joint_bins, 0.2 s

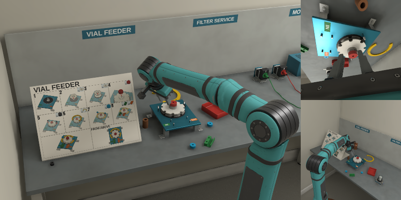R joints 12 -7 106 -30 76 88, 576 -222 145, 0 -49 -87, 100 -7 4, 34. Camera -206 934 1012, 51 -68 -53, -79 -61 2

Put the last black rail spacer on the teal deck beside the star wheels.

107 125 132 127 123 130 78
